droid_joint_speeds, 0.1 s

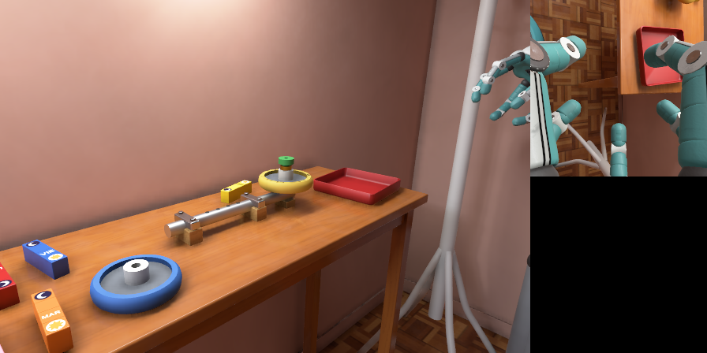R joints 66 38 117 46 57 -49, 352 -286 237, 43 51 -74, 63 -76 -16, 89, tips 0 -58 147, 47 -15 147, 29 40 147, -29 40 147, -47 -15 147. Torso joints 853. Camera 226 644 311, 61 -74 -29, -77 -64 1

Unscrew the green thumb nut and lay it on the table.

[-0.44, -0.11, 0.01, -0.31, -0.25, 0.05, 0.56, 0.000, 0.037, 0.000, -0.032, 0.011, 0.001, -0.020, -0.036, 0.000, 0.020, -0.036, 0.000, 0.032, 0.011, 0.000, 0.000]
